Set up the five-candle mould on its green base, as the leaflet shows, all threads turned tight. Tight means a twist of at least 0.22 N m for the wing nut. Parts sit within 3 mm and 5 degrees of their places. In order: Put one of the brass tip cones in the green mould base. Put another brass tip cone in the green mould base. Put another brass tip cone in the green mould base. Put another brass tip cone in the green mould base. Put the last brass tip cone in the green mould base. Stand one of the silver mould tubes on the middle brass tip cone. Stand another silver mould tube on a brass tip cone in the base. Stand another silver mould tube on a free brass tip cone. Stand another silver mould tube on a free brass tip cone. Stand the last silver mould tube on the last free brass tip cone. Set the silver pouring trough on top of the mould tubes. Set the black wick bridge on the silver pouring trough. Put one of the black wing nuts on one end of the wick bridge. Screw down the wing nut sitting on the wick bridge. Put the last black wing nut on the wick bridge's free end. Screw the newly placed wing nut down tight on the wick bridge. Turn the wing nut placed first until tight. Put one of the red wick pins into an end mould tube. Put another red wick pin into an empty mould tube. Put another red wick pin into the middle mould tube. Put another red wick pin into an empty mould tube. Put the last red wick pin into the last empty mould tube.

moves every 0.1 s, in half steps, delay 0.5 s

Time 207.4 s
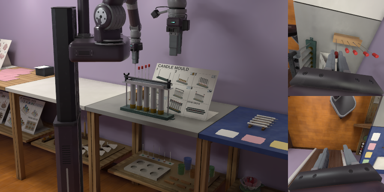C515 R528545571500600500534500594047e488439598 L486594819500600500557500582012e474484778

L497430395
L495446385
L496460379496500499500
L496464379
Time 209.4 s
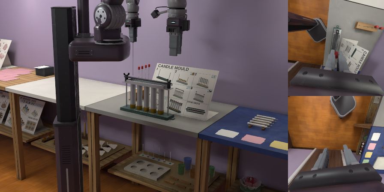C515 R528545570500600500534500594047e488438598 L484555762502600499557500582012e465440729

L498500500
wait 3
L498502500
L500506500
L500508500
L500508500
L498508500
L498508498
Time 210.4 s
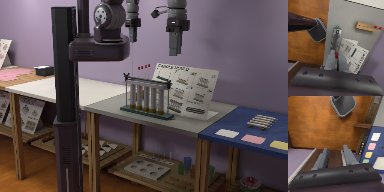C515 R528545570500600500534500594047e488438598 L484555762502600499557500582012e465440729

L498508498
L498508500
L500506500
hold
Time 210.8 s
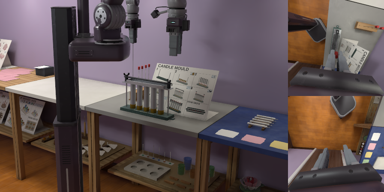C515 R528545570500600500534500594047e488438598 L484557762502600499557500582012e466441730

hold
L498498500
L498500500
L498512500
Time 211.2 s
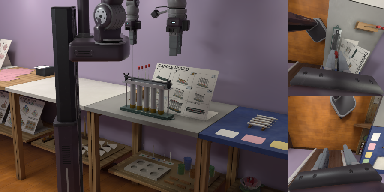C515 R528545570500600500534500594047e488438598 L484559762502600499557500582012e467442732

L498528500
L500556500
L500582500
L500604500
L498614500
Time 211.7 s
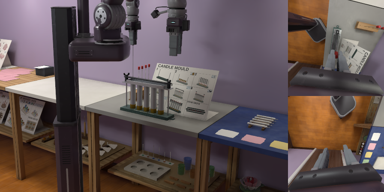C515 R528545570500600500534500594047e488438598 L484559762502600499557500582012e467442732

L498614498
L498608498
L498588498
L497568496
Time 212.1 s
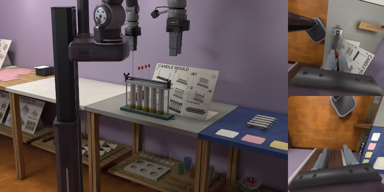C515 R528545570500600500534500594047e488438598 L484573762502600499557500582012e474452746

L498546498
L500532500
L498520500
L498512500
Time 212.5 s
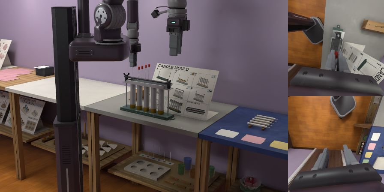C515 R528545571500600500534500594047e488438598 L484594762501600498557501582012e478468752

L498506498
L500502498
hold
hold
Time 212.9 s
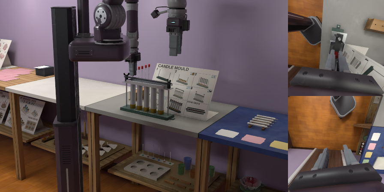C515 R528545570500600500534500594047e488438598 L484606762502600499557500582012e477481752

L498502500498500498514
hold
L500502500500500500500
L500498500
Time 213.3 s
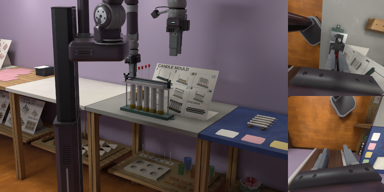C515 R528545570500600500534500594047e488438598 L484607762502600499557499582012e477481752

hold
hold
L498486498500500500510
L498472500
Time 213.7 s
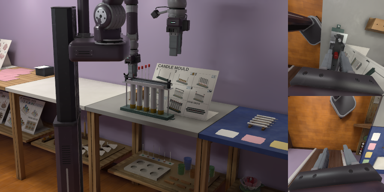C515 R528545570500600500534500594047e488438598 L484607762502600498557500582026e477482752

L499458504500496500500
L500452514500492500500
Re500502500 L504458542500482500500e508458543
Re500504500 L507466574500472500500e512466571
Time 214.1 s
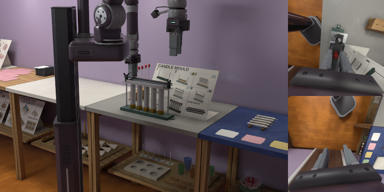C515 R528545570500600500534500594047e488438598 L484607762502600499557500582026e477482752

Re498502502 L509478600498458500500e508482582
Re498500502 L509488616498450502500e500498567
L508494622500442502500e493514548
L508494622502438502500e491524536
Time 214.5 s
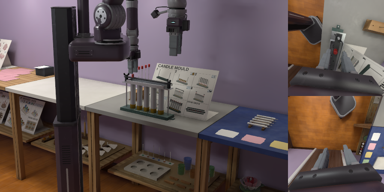C515 R528545570500600500534500594047e488438598 L484600763502600499555499584036e477474753

L507494618502438502500e493534535
L507494618500440502500e495540537
L509500616500446502500
L510506610502452502500
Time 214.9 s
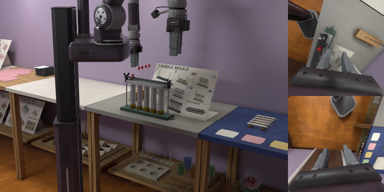C515 R528545571500600500534500594047e488439598 L486594782502600499530501595036e479470767

L507514588502464502500
L506518566502474500500
L504520538502484500500
L500518516502490500500
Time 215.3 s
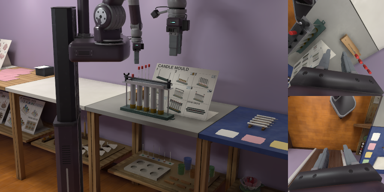C515 R528545570500600500534500594047e488438598 L488593807501600499488501599036e477476774

L500510502
hold
hold
hold
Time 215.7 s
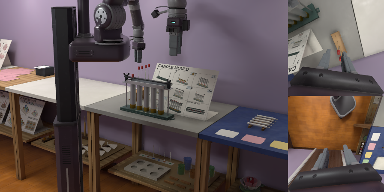C515 R528545571500600500534500594047e488438598 L490596826500600499461501592036e477488781

hold
hold
hold
L497498496
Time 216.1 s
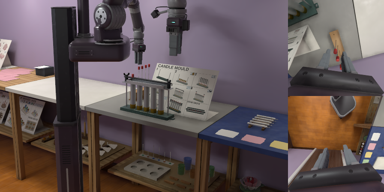C515 R528545571500600500534500594047e488438598 L491599828500600499457500590036e477491782

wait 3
L500506498
L502518500
L504532499
L504538501
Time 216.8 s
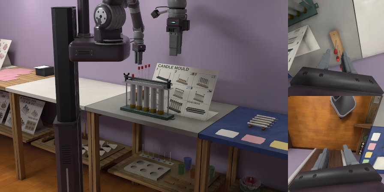C515 R528545571500600500534500594047e488438598 L490599828500600500457500590036e477491782

L504534499
L502522500
hold
hold
hold
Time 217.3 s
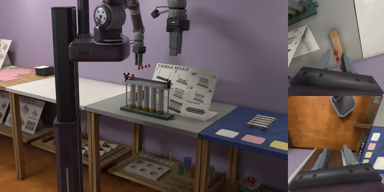C515 R528545571500600500534500594047e488438598 L491602828500600500457500590036e477495783

hold
L500498498500500500464
hold
hold
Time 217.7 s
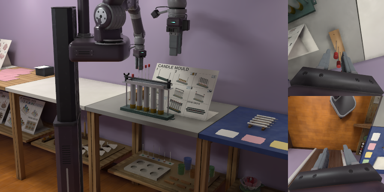C515 R528545571500600500534500594047e488438598 L492608828500600500457500590036e478499784

hold
hold
hold
L498484498
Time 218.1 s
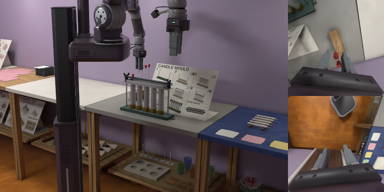C515 R528545571500600500534500594047e488438598 L492608828500600500457500590022e478499784

L498466498
L498436498
L500412498
L499388494
L498378486
L500376470500500498500
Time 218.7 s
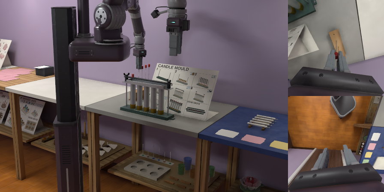C515 R528545571500600500534500594047e488438598 L492606828500600500457500590013e478499784

L501384449
L501400425
L504416404
L504436388
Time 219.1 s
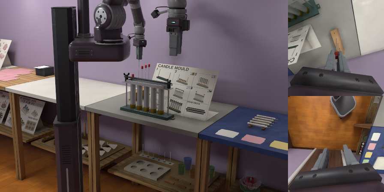C515 R528545571500600500534500594047e488438598 L492588828500600500457500590013e477485780

L505450380498500498500
L504462376
L504468374
L504472374498502500500
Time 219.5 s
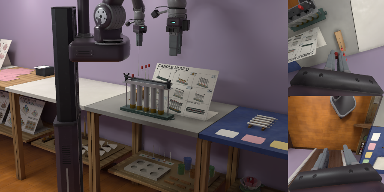C515 R528545571500600500534500594047e488438598 L492564814501600501457499590013e475460765

L504474376
L502478378500500498500
L502486387
L502498407
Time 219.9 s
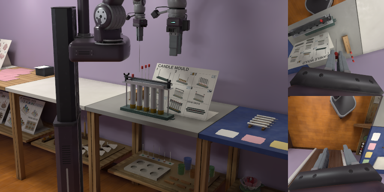C515 R528545571500600500534500594047e488438598 L493556792502600501457500590013e473449751

L502510429
L500518462
L500518484
L499512496
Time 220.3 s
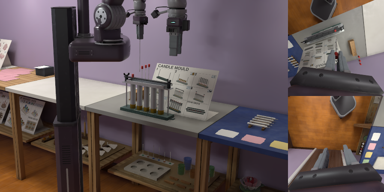C515 R528545570500600500534500594047e488438598 L494551768503600503457499590013e470440733

L500506500
hold
L498500498
hold
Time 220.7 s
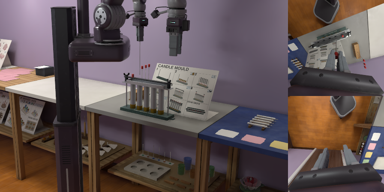C515 R528545570500600500534500594047e488438598 L494554755503600502457500590013e468438725

hold
hold
hold
L498500502
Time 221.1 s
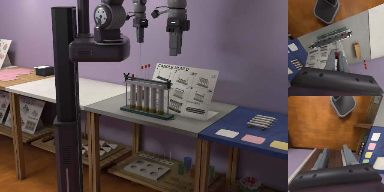C515 R528545570500600500534500594047e488438598 L494555755503600501457500590013e469439726

L499500504
hold
hold
hold
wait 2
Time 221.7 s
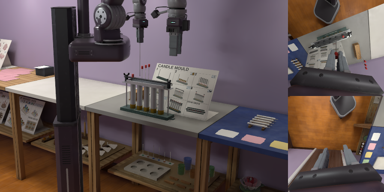C515 R528545570500600500534500594047e488438598 L494555755503600501457500590013e469439726

hold
L500502498
L500506498
L500508498
L500508500
L498508500
L498508500
L498508500
L498508500
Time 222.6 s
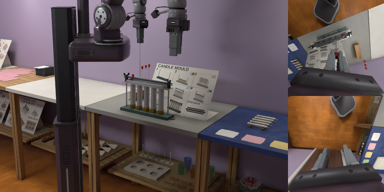C515 R528545570500600500534500594047e488438598 L494556755503600501457500590013e470439727

hold
hold
hold
L500512500
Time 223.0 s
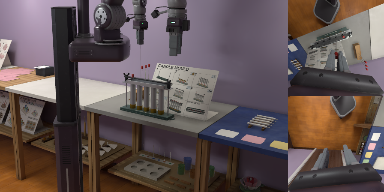C515 R528545570500600500534500594047e488438598 L494558755503600501457500590013e471440728

L500530500
L498558500
L498582500
L500602500500500500500
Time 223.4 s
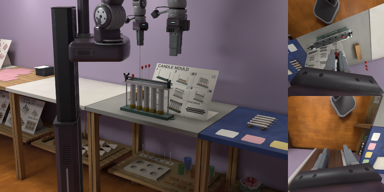C515 R528545570500600500534500594047e488438598 L494559755503600501457500590013e472441729

L500614502
L498614500
L496606499
L495588497
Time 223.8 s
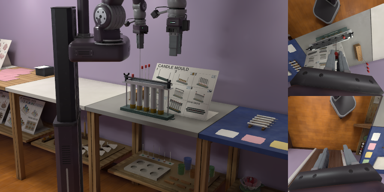C515 R528545570500600500534500594047e488438598 L494568755503600501457500590013e479447738

L498570498
L500546500
L498532498
L498520500
